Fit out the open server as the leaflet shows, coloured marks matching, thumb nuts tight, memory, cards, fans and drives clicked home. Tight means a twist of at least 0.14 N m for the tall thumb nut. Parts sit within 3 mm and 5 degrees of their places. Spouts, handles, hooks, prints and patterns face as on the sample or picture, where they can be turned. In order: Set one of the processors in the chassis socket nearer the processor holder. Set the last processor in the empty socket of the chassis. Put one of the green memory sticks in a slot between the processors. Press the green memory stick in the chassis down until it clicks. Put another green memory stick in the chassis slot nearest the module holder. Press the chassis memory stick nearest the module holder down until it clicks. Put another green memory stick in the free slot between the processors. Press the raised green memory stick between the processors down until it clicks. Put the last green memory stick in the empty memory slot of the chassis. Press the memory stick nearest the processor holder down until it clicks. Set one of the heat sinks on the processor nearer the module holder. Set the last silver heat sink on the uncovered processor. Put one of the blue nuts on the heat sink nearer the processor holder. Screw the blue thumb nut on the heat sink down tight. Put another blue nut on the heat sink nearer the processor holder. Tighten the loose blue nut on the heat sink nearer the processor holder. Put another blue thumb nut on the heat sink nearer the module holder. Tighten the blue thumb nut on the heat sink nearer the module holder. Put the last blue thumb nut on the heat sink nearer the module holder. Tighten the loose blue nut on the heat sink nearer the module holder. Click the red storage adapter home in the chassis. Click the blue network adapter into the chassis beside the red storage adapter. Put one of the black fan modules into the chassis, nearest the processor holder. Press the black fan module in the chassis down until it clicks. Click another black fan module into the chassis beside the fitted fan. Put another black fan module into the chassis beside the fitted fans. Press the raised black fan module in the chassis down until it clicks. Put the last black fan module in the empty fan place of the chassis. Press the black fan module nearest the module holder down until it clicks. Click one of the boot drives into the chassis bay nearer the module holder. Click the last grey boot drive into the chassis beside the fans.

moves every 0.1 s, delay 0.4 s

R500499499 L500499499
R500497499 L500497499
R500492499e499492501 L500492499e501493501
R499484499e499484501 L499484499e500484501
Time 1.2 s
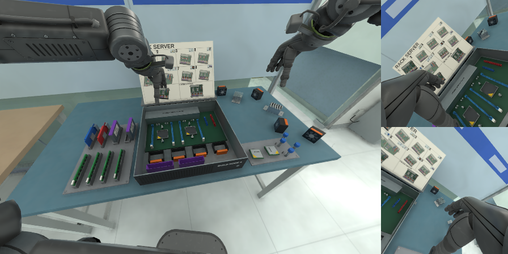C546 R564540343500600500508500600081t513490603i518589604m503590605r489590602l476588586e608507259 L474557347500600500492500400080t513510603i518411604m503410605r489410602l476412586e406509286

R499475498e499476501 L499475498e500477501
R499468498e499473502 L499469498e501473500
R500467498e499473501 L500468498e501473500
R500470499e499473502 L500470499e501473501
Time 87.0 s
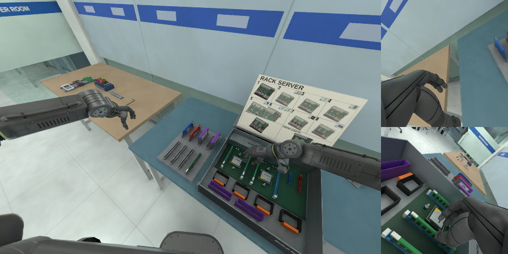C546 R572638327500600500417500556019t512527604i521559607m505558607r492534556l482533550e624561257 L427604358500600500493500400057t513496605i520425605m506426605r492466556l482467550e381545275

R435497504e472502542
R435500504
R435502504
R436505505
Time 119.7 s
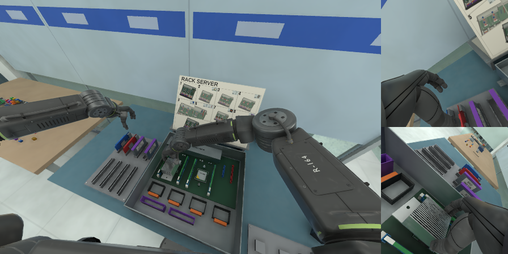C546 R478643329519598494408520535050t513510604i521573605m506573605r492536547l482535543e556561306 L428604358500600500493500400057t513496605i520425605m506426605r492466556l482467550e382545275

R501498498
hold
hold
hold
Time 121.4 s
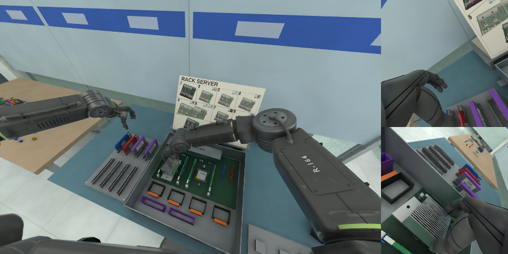C546 R478642329519598495408519535050t513510604i520573605m506573606r492536547l482535543e556561306 L428604358500600500493500400057t513496605i520425605m506426605r492466556l482467550e382545275

R501506498
R501507499
R501499499
hold
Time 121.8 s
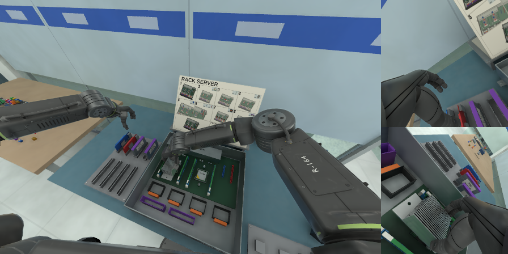C546 R478643329523597506408519534050t513510604i520573605m506573606r492536547l482535543e556562306 L428604358500600500493500400057t513496605i520425605m506426605r492466556l482467550e382545275

hold
hold
hold
hold
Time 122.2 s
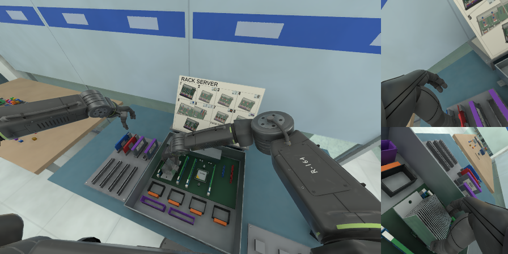C546 R478644329523597507408519534050t513510604i520572605m506572606r492536547l482535543e556563306 L428604358500600501493501400057t513496605i520425605m506426605r492466556l482467550e382545275

R501498498
R501497498
R501496499
R501496499
hold
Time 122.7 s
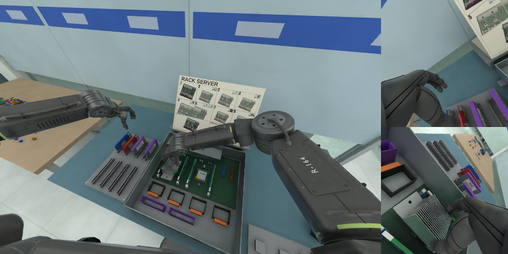C546 R478644329523597507408519534050t513510604i521572605m506572606r492536547l482535543e556563305 L428604358500600500493500400057t513496605i520425605m506426605r492466556l482467550e382545275

hold
hold
hold
R499499499499502497500
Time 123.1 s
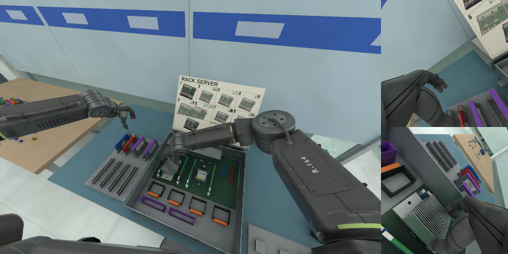C546 R478643329523597507408519534050t514510604i521573605m506572606r492536547l482535543e556563306 L428604358500600500493500400057t513496605i520425605m506426605r492466556l482467550e382545275

R498500499497504495500
R498502499497504495500
R499504499
R500505499
R501506498
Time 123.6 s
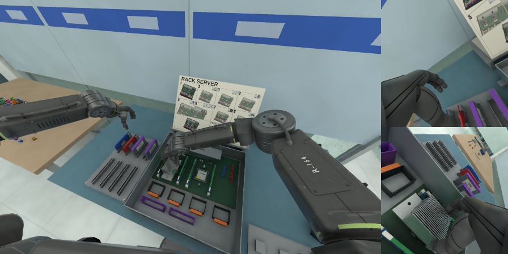C546 R478643329524597506408520534050t514510604i521572605m506572606r492536547l482535543e556562306 L428604358500600500493500400057t513496605i520425605m506426605r492466556l482467550e382545275

R501498499
R501498498
hold
hold
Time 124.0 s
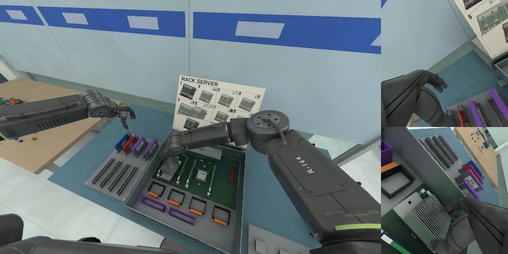C546 R478644329528596503410525537050t513510604i520572605m506572606r492536547l482535543e553563306 L428604358500600500493500400057t513496605i520425605m506426605r492466556l482467550e382545275

hold
hold
R501497498
R501496498t501531492m499485496
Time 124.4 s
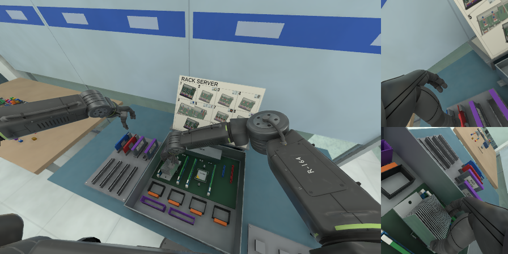C546 R478644329528596503410525537050t514510604i520573605m506572606r492536547l482535543e553563305 L428604358500600500493500400057t513496605i520425605m506426605r492466556l482467550e382545275

R501496499
R501497499
hold
hold
hold
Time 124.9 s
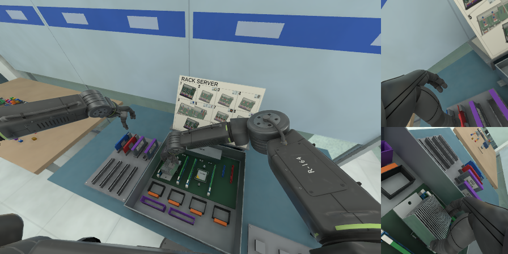C546 R478643329528596503410525537050t513510604i520573605m506572605r492536547l482535543e553563306 L428604358500600500493500400057t513496605i520425605m506426605r492466556l482467550e382545275

R501499499499501496500e495505499
R501499500496502489500e484510498
R501500500495502486500e480514497
R501502500
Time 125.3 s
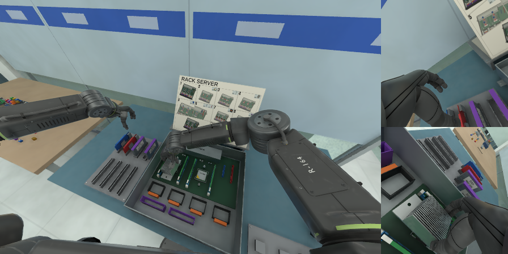C546 R478643329528596503410525537050t513510604i520573605m505572605r492536547l482535543e553562306 L428604358500600500493500400057t513496605i520425605m506426605r492466556l482467550e382545275

R501504499e494514497
R501505498e498515497
R501506498e498516497
R501498498e497496501
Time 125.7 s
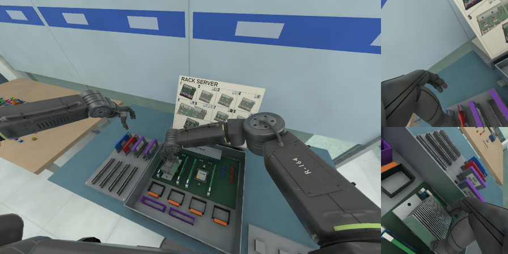C546 R478643329537593499414535537050t513510604i520573605m505572605r492536547l482535543e549565305 L428604358500600500493500400057t513496605i520425605m506426605r492466556l482467550e382545275

Re497493502
hold
hold
hold
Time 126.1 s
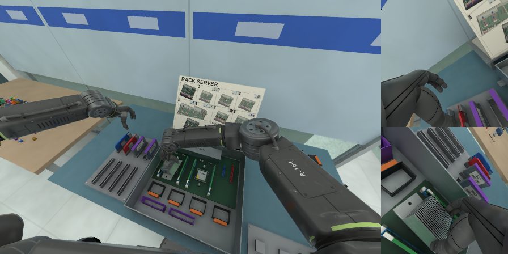C546 R478644329540591498415538537050t513509604i520572605m505572605r492536547l482535543e548569304 L428604358500600501493501400057t513496605i520425605m506426605r492466556l482467550e382545275

hold
R501497499
R501496499e501504499
R501496499
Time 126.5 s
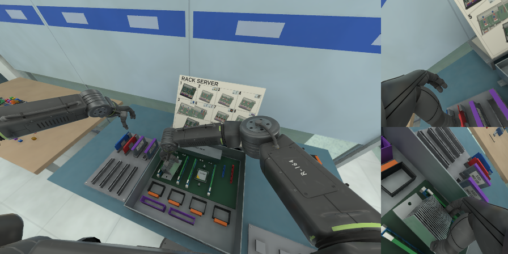C546 R478643329541591498415538537050t513509604i520572605m505572605r492536547l482535543e548567304 L428604358500600500493500400057t513496605i520425605m506426605r492466556l482467550e382545274

hold
hold
hold
hold
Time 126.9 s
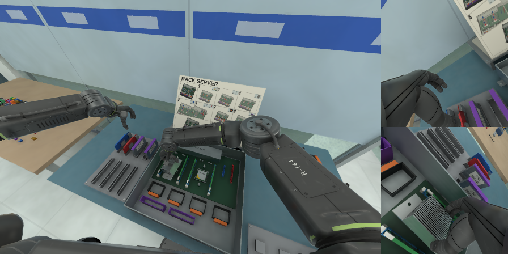C546 R478642329540591498415538537050t513509604i520572605m505572605r492536547l482535543e548567305 L428604358500600500493500400057t513496605i520425605m506426605r492466556l482467550e382545275

R501499498505498502500e507506499
R502499496510496505500e515511498
R502499495514494507500
R502499495514494508500
R501501496510495506500
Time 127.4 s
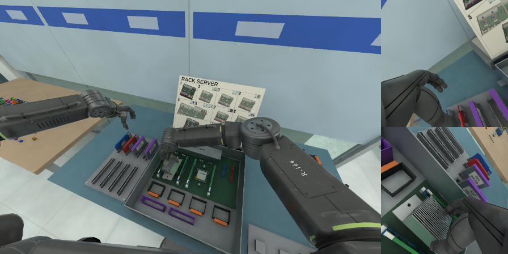C546 R478642329540591498415538537050t513509604i520572605m505572605r492536547l482535543e549568304 L428604358500600500493500400057t513496605i520425605m506426605r492466556l482467550e382545275

R501504497
R500506498
R501507499
R501507498
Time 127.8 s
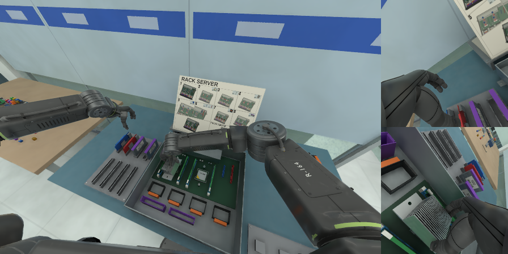C546 R478642329534593513411527537050t512509604i520572605m505572605r492536547l482535543e554571304 L428604358500600500493500400057t513496605i520425605m506426605r492466556l482467550e382545275

R501506498
R501498498
Rt505531493i498485499
hold
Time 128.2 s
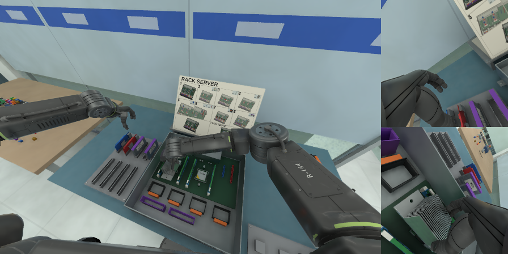C546 R478644329531594517409523536050t511510604i520572605m505572605r492536547l482535543e556572304 L428604358500600500493500400057t513496605i520425605m506426605r492466556l482467550e382545275

hold
hold
hold
R501497499
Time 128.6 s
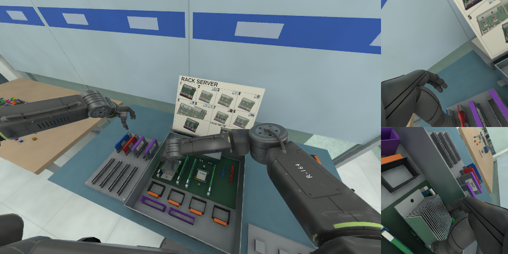C546 R478644329531594517409523536050t511509604i520572605m505572605r492536547l482535543e556572304 L428604358500600500493500400057t513496605i520425605m506426605r492466556l482467550e382545275

R501496499
R501496499
hold
hold
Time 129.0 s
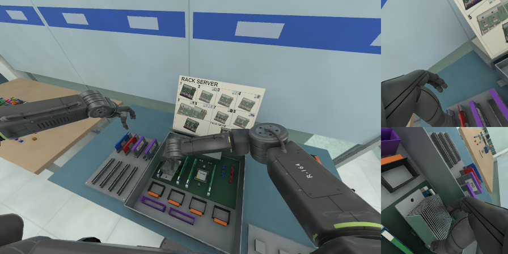C546 R478644329531594517409523535050t512509604i519572605m505572605r492536547l482535543e556572304 L428604358500600500493500400057t513496605i520425605m506426605r492466556l482467550e382545275

hold
R501496499
R501494499
R502492500502499502500
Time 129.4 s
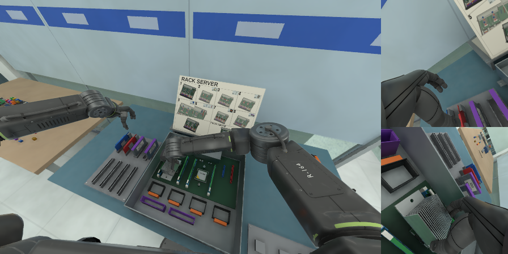C546 R478643329531594517410524535050t513510604i519573605m505572605r492536547l482535543e556572304 L428604358500600500493500400057t513496605i520425605m506426605r492466556l482467550e382545275

R504492501503499504500
R506493504504498507500
R507495506505497508500
R508497507505496510500
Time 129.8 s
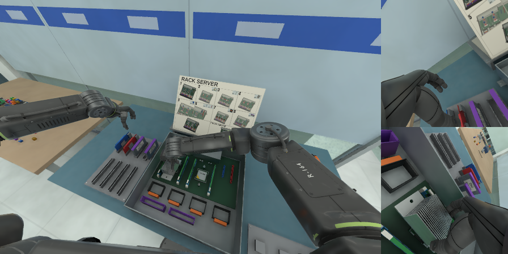C546 R478642329531593517410523536050t513510604i519573605m505572605r492536547l482535543e556571304 L428604358500600500493500400057t513496605i520425605m506426605r492466556l482467550e382545275

R508498507506496511500
R508499507505496510500
R507500505505497509500t500531493m501486498
R505500503
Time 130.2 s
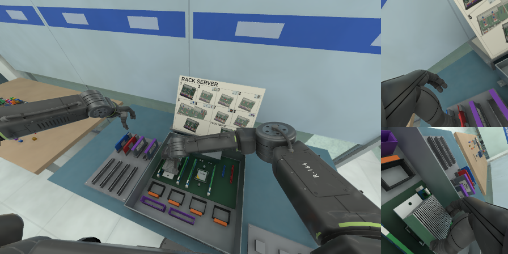C546 R479640330525594522408516534050t514510604i519573605m505572605r492536547l482535543e561571303 L428604358500600500493500400057t513496605i520425605m506426605r492466556l482467550e382545275

hold
hold
hold
hold
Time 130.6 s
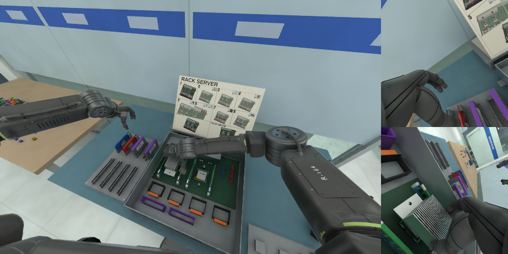C546 R481640333512595529405503531050t514510604i519573605m505572605r492536547l482535543e568574302 L428604358500600500493500400057t513496605i520425605m506426605r492466556l482467550e382545275

hold
R500500499497501501500
R500500499494502502500
R500501500492503503500
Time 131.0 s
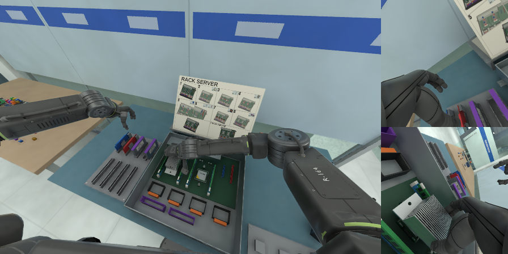C546 R481641334510595530405501530050t512510604i520573605m506573605r492536547l482535543e569575301 L428604358500600500493500400057t513496605i520425605m506426605r492466556l482467550e382545275

R500501499493503503500
R501501499t503531493i499484499m499485497
R501501498
hold
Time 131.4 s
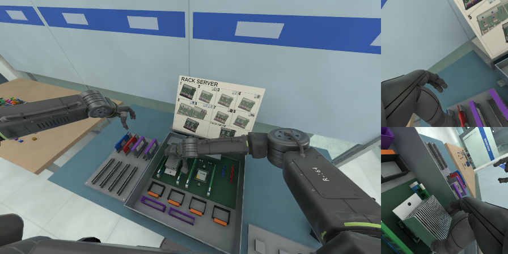C546 R481641334509596526405501532050t511510604i520573605m506573605r492536547l482535543e569575301 L428604358500600500493500400057t513496605i520425605m506426605r492466556l482467550e382545275

hold
hold
R501499499499500500500
R501500500497500501500
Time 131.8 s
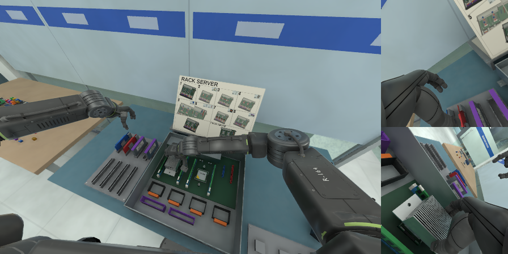C546 R481642334508597521406500534050t512510604i520572605m505573605r492536547l482535543e569575301 L428604358500600500493500400057t513496605i520425605m506426605r492466556l482467550e382545275

R501502500495501502500
R501502500
R501503500
R501503499499500500500t504531492e497498501
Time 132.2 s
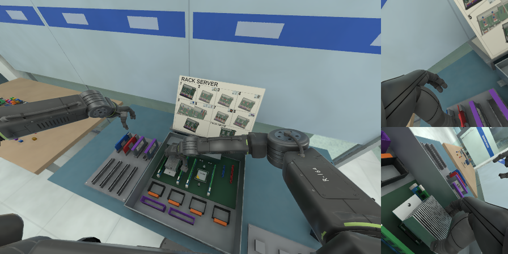C546 R481642334508598520406501534050t512510604i520572605m505572605r492536547l482535543e569575301 L428604358500600500493500400057t513496605i520425605m506426605r492466556l482467550e382545275

R501504499
R501504499
R501504499
R501504498
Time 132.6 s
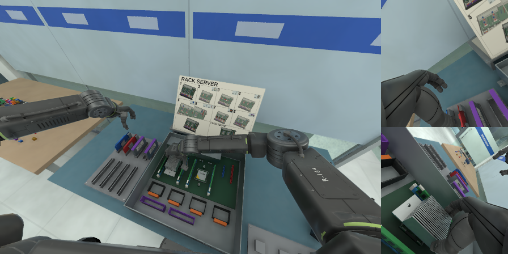C546 R481644334506598516406500534050t512510604i520572606m505572605r492536547l482535543e569575301 L428604358500600500493500400057t513496605i520425605m506426605r492466556l482467550e382545275

R501504498
hold
R501498499
hold
